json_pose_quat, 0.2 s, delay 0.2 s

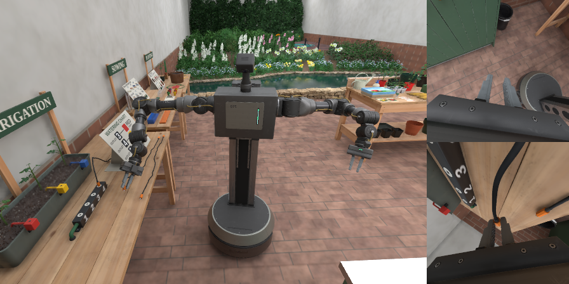R 513 -598 88, 77 -15 -63, -41 64 -65, 13. L 259 596 116, 51 -26 -82, -46 -89 0, 24. Base. Camera 1316 23 831, -86 -15 -48, -16 99 -3
{"right": {"position": [0.513, -0.598, 0.088], "rotation": [0.361, -0.349, 0.831, -0.239], "gripper": 0.013}, "left": {"position": [0.259, 0.596, 0.116], "rotation": [0.070, 0.927, -0.228, 0.291], "gripper": 0.024}, "base": [0.000, 0.000, 0.000]}

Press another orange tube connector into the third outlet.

{"right": {"position": [0.520, -0.619, 0.101], "rotation": [0.290, -0.441, 0.779, -0.339], "gripper": 0.000}, "left": {"position": [0.259, 0.597, 0.116]}}
